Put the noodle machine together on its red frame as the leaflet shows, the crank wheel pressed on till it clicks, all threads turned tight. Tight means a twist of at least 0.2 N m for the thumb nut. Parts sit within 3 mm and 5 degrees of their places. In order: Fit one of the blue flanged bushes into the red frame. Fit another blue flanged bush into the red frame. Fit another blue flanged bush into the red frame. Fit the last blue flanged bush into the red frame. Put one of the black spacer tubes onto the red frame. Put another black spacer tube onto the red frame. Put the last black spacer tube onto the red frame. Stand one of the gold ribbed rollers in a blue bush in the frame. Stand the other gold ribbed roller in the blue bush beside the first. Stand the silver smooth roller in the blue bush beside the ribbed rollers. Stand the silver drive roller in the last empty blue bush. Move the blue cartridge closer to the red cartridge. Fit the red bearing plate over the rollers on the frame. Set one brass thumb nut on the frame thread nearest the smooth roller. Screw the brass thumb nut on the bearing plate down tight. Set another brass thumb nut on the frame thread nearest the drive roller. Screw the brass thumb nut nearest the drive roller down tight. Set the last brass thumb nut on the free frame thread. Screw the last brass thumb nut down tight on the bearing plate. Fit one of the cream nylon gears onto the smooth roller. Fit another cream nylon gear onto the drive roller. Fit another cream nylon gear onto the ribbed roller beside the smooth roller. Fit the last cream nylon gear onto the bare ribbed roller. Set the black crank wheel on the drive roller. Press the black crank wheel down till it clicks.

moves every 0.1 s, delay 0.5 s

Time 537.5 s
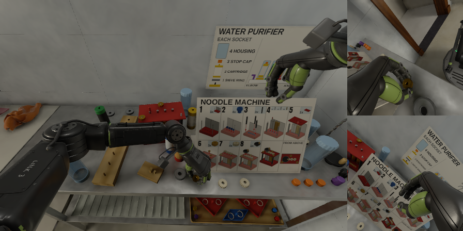C543 R568556329500600500485500599013t515533624i524560626m507561625r490540566l478539559e628533260 L522642313500600500413500549016t515470624i525438625m505439625r490460558l479460553e432579309 E501543

L499447499500481500500r500499499
L499448499500480500500e493462499
L499448499499480500500e496461498
L499448498499481500500e496461496
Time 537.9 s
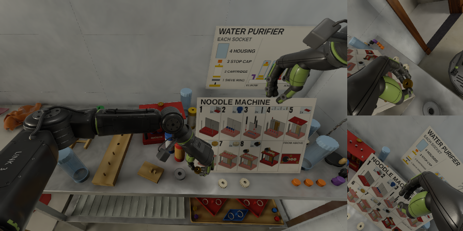C543 R568556329500600500485500599013t515533624i524560626m507561625r490540566l478539559e628533260 L522623314500600500406500534016t515470624i525438625m505439625r490459557l478459552e428568311 E501543

L499448500500481500500
L498449502500480500500
L497450509500480500500
L495454517500481500500
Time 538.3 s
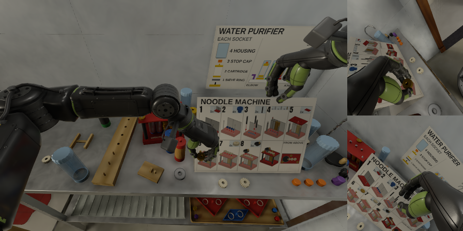C543 R568556329500600500485500599013t515533624i524560626m507561625r490540566l478539559e628533260 L522600314500600501400500505016t515470624i525438625m505439625r490458556l478458551e423553311 E501543

L492461529499481500500
L490470537499481500500e501482494
L488481544500480500500
L488490547501480500500
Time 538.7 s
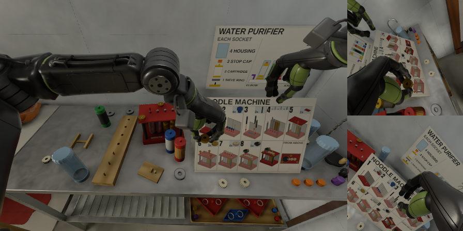C543 R568556329500600500485500599013t515533624i524560626m507561625r490540566l478539559e628533260 L522579315500600500403500476016t515470624i525438625m505439625r490458556l478458551e422537309 E501543

L488497549501480500500
L488502548500481500500
L488511546500481500500e510502504
L489520543501480500500e510505505
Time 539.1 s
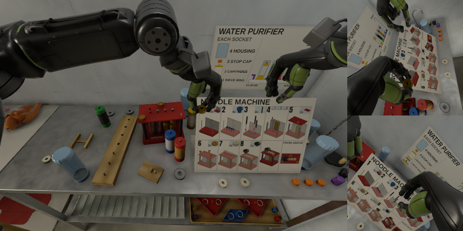C543 R568556329500600500485500599013t515533624i524560626m507561625r490540566l478539559e628533260 L519564329500600499414500449016t515470624i525438625m505439625r490458556l478458551e422527306 E501543

L491530535501480500500e510509506
L493540526501481500500e510513507
L495546516501481500500e510515507
L497547508501481500500i497512496m501509497r499499500e510517507
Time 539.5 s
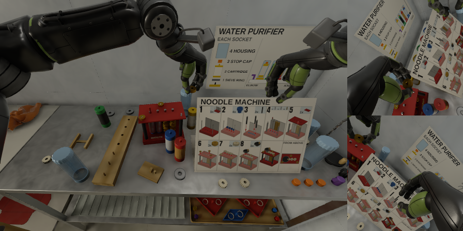C543 R568556329500600500485500599013t515533624i524560626m507561625r490540566l478539559e628533260 L514564350500600499432499427016t515470624i525438625m505439625r490458556l478458551e425526306 E501543

L499544502500485500500e510516506
L499535499500490500500e508514505
L499520498e504509503
Le502503501
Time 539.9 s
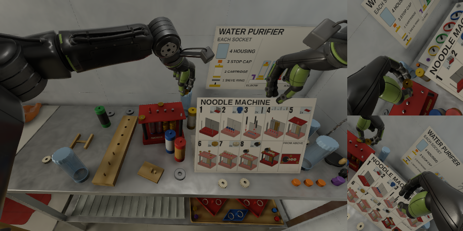C543 R568557329500600500485500599013t515533624i524560626m507561625r490540566l478539559e628533260 L510579364500600500456499410016t515470624i525438625m505439625r490458556l478458551e429530309 E501543

L499499499
hold
Lt502482494m499508496
L499498499500499499500
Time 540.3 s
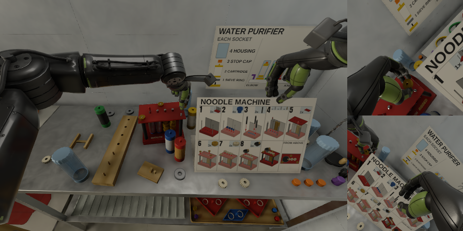C543 R568556329500600500485500599013t515533624i524560626m507561625r490540566l478539559e628533260 L510596365499600499475499403017t515470624i524438625m507439625r489457556l478458551e433536311 E501543

L497501498
L493506495t503481494
L492508494
hold
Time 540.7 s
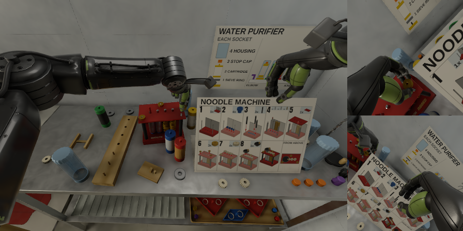C543 R568556329500600500485500599013t515533624i524560626m507561625r490540566l478539559e628533260 L510596365499600500474500403017t515470624i524438625m507439625r489457556l478458551e433537312 E501543

L498500498
hold
Lt501480493m500508497
hold
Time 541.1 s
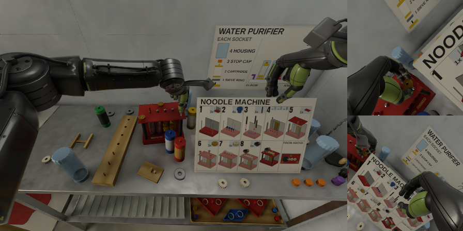C543 R568556329500600500485500599013t515533624i524560626m507561625r490540566l478539559e628533260 L509598364500600500475500403016t515470624i524438625m506440625r489457556l478458551e432537311 E501543

hold
L499501499
L499503499
L499505499
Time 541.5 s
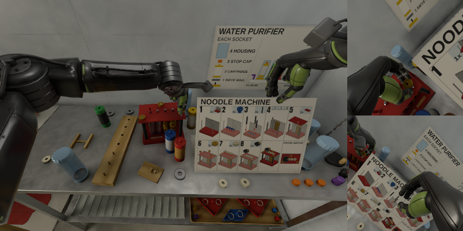C543 R568556329500600500485500599013t515533624i524560626m507561625r490540566l478539559e628533260 L508599364500600500475500403016t516470624i524438625m506440625r489457556l478458551e431538311 E501543

L499504499
L499503499
L499502498
hold
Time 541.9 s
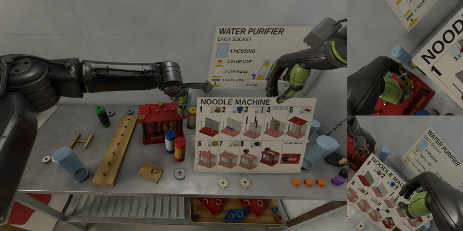C543 R568556329500600500485500599013t515533624i524560626m507561625r490540566l478539559e628533260 L508600364500600500475500403016t515470624i524438625m506439625r489457556l478458551e431538311 E501543

hold
hold
hold
L499501499
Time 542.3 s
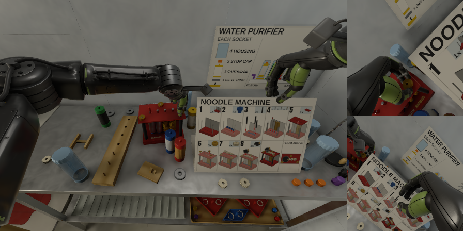C543 R568556329500600500485500599013t515533624i524560626m507561625r490540566l478539559e628533260 L508602364500600500475500403016t515470624i524438625m506439625r489457556l478458551e431539312 E501543

L499503499
L499504499
L499504499
L499503499
L499502498
hold
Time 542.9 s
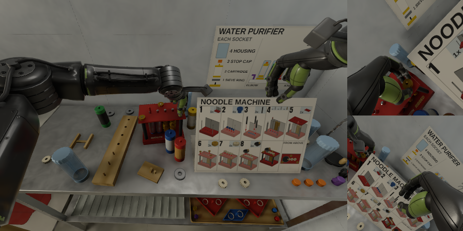C543 R568556329500600500485500599013t515533624i524560626m507561625r490540566l478539559e628533260 L508602364500600500475500403016t515470624i524438625m506439625r489457556l478458551e431539312 E501543

hold
L499501499500507500500
L499501499500515500500
L499501499500526501500e488504498
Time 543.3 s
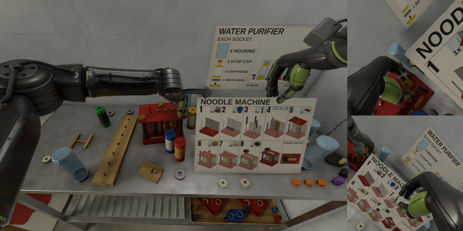C543 R568556329500600500485500599013t515533624i524560626m507561625r490540566l478539559e628533260 L508604364500600500475500403016t515470624i524438625m506439625r489457556l478458551e431540312 E501543

L499501499500535501500e486504497
L499501499500539500500
L499501498500538499500e492516500
L499501498500538499500
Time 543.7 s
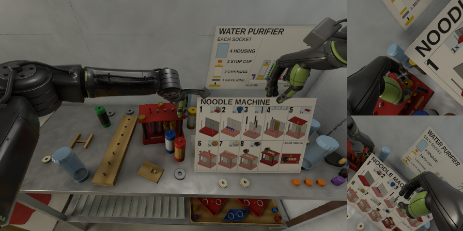C543 R568556329500600500485500599013t515533624i524560626m507561625r490540566l478539559e628533260 L508604364500600500469500405016t515470624i524438625m506439625r489457556l478458551e430541312 E501543

L499501498501538500500e505520503
L499501498501537500500
L499501498500539500500
L498501498500544500500
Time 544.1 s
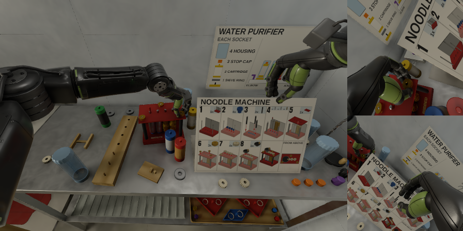C543 R568556329500600500485500599013t515533624i524560626m507561625r490540566l478539559e628533260 L508604364500600500427499431016t515470624i524438625m506439625r489457556l478458551e425543311 E501543

L498501498500543500500
L498501498500536500500
L498501498500529500500
L498502497500527500500
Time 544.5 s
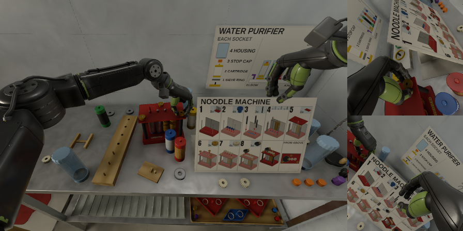C543 R568556329500600500485500599013t515533624i524560626m507561625r490540566l478539559e628533260 L508604364500600501402500478016t515470624i524438625m506439625r489457556l478458551e426551312 E501543

L498502497500519500500
hold
hold
L498500498500498501500t502482495i498511496
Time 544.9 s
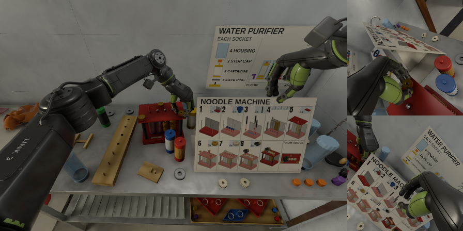C543 R568556329500600500485500599013t515533624i524560626m507561625r490540566l478539559e628533260 L508604364500600500406500534016t515470624i524438625m506439625r489457556l478458551e442557314 E501543

L499499499500494501500t501492498i499505499m500504499
L498499500500484500500t500501500i500499500m500499500e471499503
L498499500500474500500t500502500i500497500m500497500
L498499499500470500500t500504500i500496500m500495500
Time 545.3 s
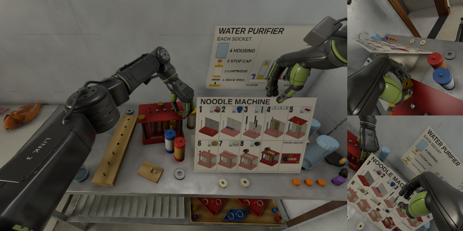C543 R567556329500600500485500599013t515533624i524560626m507561625r490540566l478539559e627533260 L508604364501600500415500553016t515470624i524438625m506439625r489457556l478458551e456556314 E501543

L498499499500466499500
Re500501500 L499498499500460499500t500501500m500498500e460488494
L500498499500458499500i500498500m500497500r500501502l501502502
L500498498500460499500r500502506l501502503e481472495
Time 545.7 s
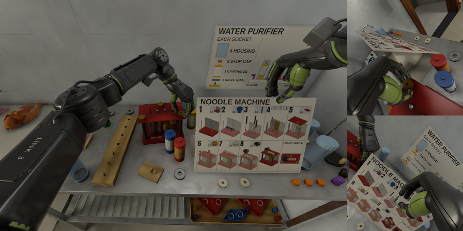C543 R567556329500600500485500599013t515533624i524560626m507561625r490540566l478539559e627533260 L508604364500600500408500538020t515472624i524436626m506438625r489457556l478458551e449556315 E501543

L500498498500463499500r500501504l501502506
L499498499500464499500t500501500
L500499499499465499500r500500502l500500503
L500499499499465499500l500500502
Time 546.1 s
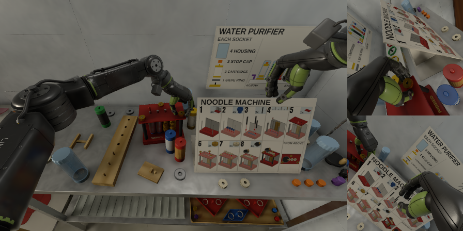C543 R568556329500600500485500599013t515533624i524560626m507561625r490540566l478539559e628533260 L508604364499600500401499485026t515475624i524433625m506434625r489457556l478458551e431554313 E501543

L499500498499463500500r500500502e512496502
L499499498500457500500r500500502l501500502e515511506
L499499499500452500500r500500502
L499498500500449499500r500500502
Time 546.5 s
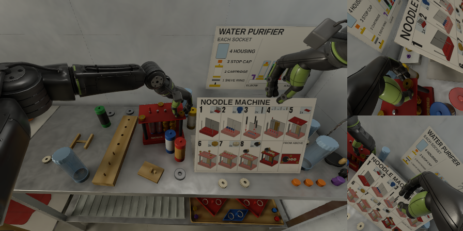C543 R568556329500600500485500599013t515533624i524560626m507561625r490540566l478539559e628533260 L508604364500600501423500436028t515474624i524432625m506432625r490459561l479461557e425541311 E501543

L499500499500448500500
L500500498499447500500r500501501e550502502
L500499498499448500500e550511501
L499498498499448500500e547530501
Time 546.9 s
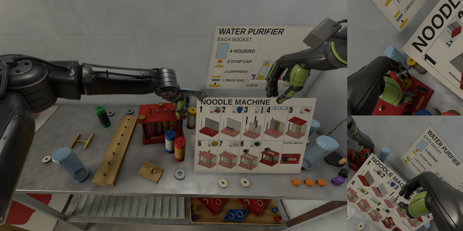C543 R568556329500600500485500599013t515533624i524560626m507561625r490540566l478539559e628533260 L508604364500600500471500404028t515475624i524432625m506432625r490459564l479461559e430538311 E501543

L498500497499449500500e546538498
L497503497498452500500
L498502497499457500500
L499500496499473500500
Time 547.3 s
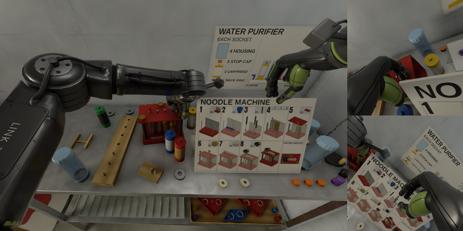C543 R568556329500600500485500599013t515533624i524560626m507561625r490540566l478539559e628533260 L508604364500600501545500411028t515475624i524432625m506432625r490459566l479461560e447538313 E501543

hold
L497500498500499500500
hold
Lt500496500i500505500m500505500
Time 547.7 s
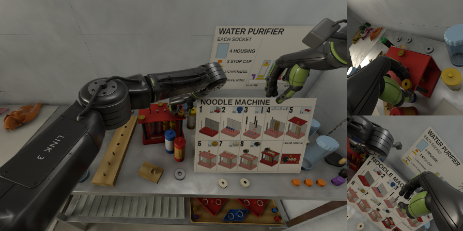C543 R567556329500600500485500599013t515533624i524560626m507561625r490540566l478539559e628533260 L508604364500600500593500463028t515475624i524432625m506432625r490460566l479461560e466550312 E501543

L500498499500501500500
L501497500500502500500i500505500m500505500
L500497500500503500500t501500500i500501500m501500500
L499497499500506500500t501496499i499503499m500502499r500500499l500500499
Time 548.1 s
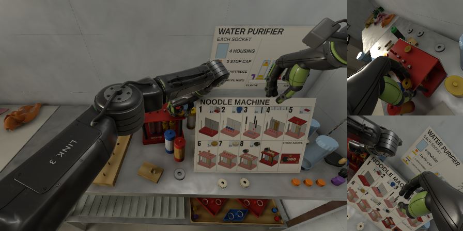C543 R567556329500600500485500599013t515533624i524560626m507561625r490540566l478539559e627533260 L508604364500600500598500479028t515475624i524432625m506432625r490460566l479461560e473552310 E501543

L499498499501519500500t501491498i499505498m500504498r500500497l500500497
L499498500501534499500t501488497i499507498m500505498l501500497
L499498500500543499500t501490497r500500497
L499498500501548500500t501489497i499507498m500505498r500500497l501499497
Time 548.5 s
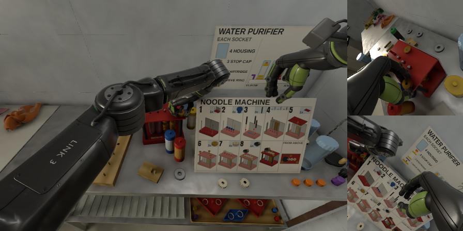C543 R567556329500600500485500599013t515533624i524560626m507561625r490540566l478539559e627533260 L508604364500600500597500477021t514472624i524436626m506437625r490460566l479461560e474552310 E501543

L499498500501550500500
L499497500501551500500r500500497l500500498
L499497500500551499500r500499497l500500498
L499497500500552499500
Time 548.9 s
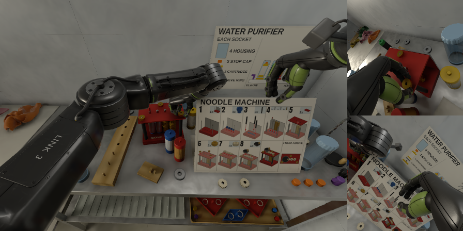C543 R567556329500600500485500599013t515533624i524560626m507561625r490540566l478539559e627533260 L508604364500600500583500444018t515470624i524437625m506438625r490460563l479461557e464550312 E501543

L499497500501551499500m500504499r500499498l500499498
L499497500501549499500e469506494
L499497500501546499500
L499497500500542499500r500499499l500499499
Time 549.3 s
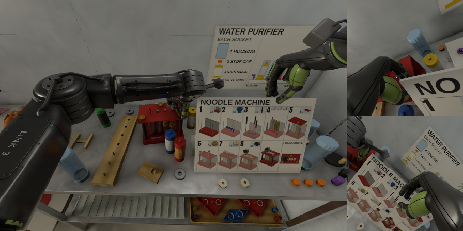C543 R568556329500600500485500599013t515533624i524560626m507561625r490540566l478539559e628533260 L508604364499600500523500403018t515471624i524437625m506438624r490460560l479460554e444549314 E501543

L499497500500540499500
L499497500500539499500
L499498500500540499500t499489497r499499499
L499498500500540499500e520510505
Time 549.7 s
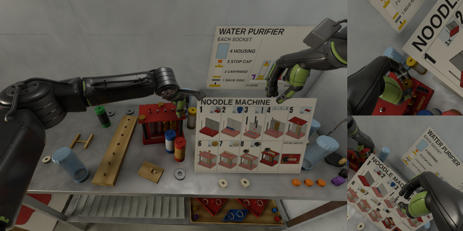C543 R568556329500600500485500599013t515533624i524560626m507561625r490540566l478539559e628533260 L508604364499600500452500413018t516471624i524437625m506438625r490459557l478459552e427551312 E501543

L499498499500542500500
L499498499501543500500
L499498499500538499500
L499498499499530500500
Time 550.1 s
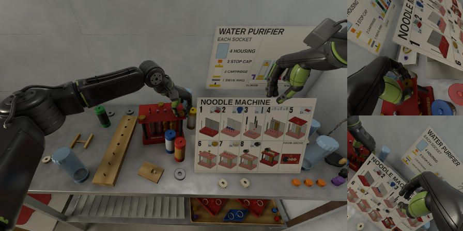C543 R568556329500600500485500599013t515533624i524560626m507561625r490540566l478539559e628533260 L508604364500600500411500455018t516470624i524437625m506438625r490458556l478458551e424556311 E501543

L499499499500524500500
L499499499500523500500
L498499498500520500500
hold
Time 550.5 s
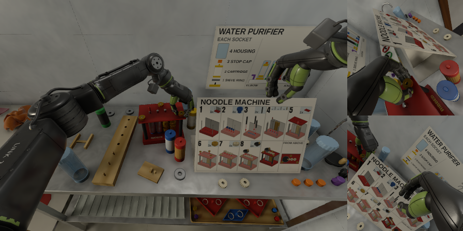C543 R568556329500600500485500599013t515533624i524560626m507561625r490540566l478539559e628533260 L508604364500600501401500514018t516470624i524436625m506438625r489457556l478458551e435560314 E501543

L499499498499503501500
Lt497491498
hold
hold
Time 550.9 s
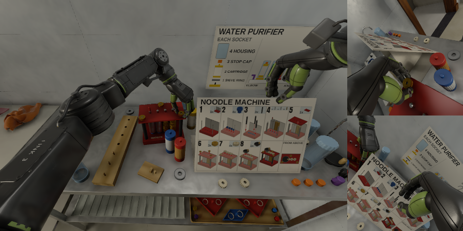C543 R568556329500600500485500599013t515533624i524560626m507561625r490540566l478539559e628533260 L508604365501600501413500549018t516470624i524436625m506438625r489457556l478458551e452558315 E501543

L499499498500497501500t499494499i499505499m500503499
L499499498500492501500t500499500i500501500m500501500
L498499499500483500500t500502500i500498500m500498500e463506504
L498499499499475500500t500503500i500496500m500496500
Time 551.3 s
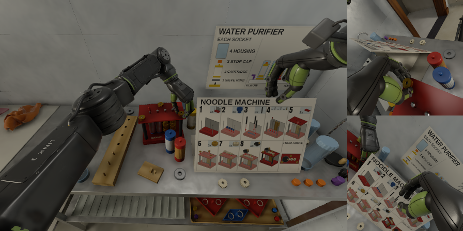C543 R568556329500600500485500599013t515533624i524560626m507561625r490540566l478539559e628533260 L508604365501600500416500554018t516469624i524436625m506438625r489457556l478458551e460557314 E501543

L498499497499471500500
L499498497499466499500
L500498498500460499500t500501500m500497500r500500503l500501501e459496495
L500499498500457500500t500501500r500501504l501502505
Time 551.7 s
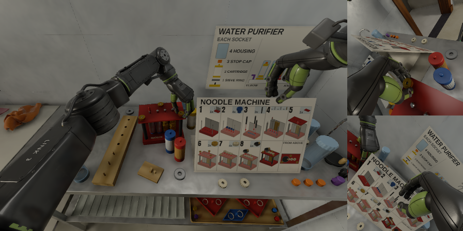C543 R568556329500600500485500599013t515533624i524560626m507561625r490540566l478539559e628533260 L508604365500600501412499547019t516471624i524435626m507438625r489457556l478458551e455558314 E501543

L500498498499458499500i499500500r500502507l500501504
L500498498499460499500t499501500r500501504l500501503
L500498498500462499500r500499503l500500502
L500499499500462499500r500500502
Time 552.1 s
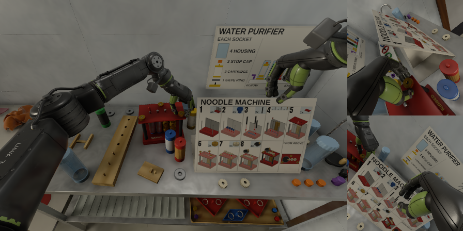C543 R568556329500600500485500599013t515533624i524560626m507561625r490540566l478539559e628533260 L508604365500600500400500502025t516473624i524431626m507434625r489457556l478458551e436560314 E501543

L499499499499461499500r500500502l501500502
L500499499499457500500
L499499499500453500500r500500501l501500502
L500498499500450500500r500501501
